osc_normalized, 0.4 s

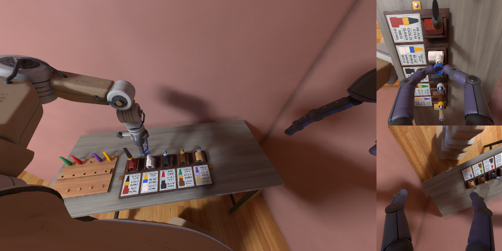R 344 -193 448, 0 0 -100, 0 100 0, 126, tips 0 -74 146, 0 74 147. L 343 339 132, 0 0 -100, 89 46 0, 18, tips 0 16 146, 0 -18 146. Base. Head 20 45. Camera 92 29 650, 66 24 -71, 34 -94 0

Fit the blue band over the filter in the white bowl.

[0.002, 0.000, -0.001, 0.000, 0.000, 0.000, -1.00, 0.000, 0.000, 0.000, 0.000, 0.000, 0.000, 0.008, 0.013, -0.089, 0.000, 0.000, 0.000, 0.95, 0.000, 0.009, 0.003, 0.000, -0.009, 0.006, 0.000, 0.000, 0.000, 0.000, 0.000]
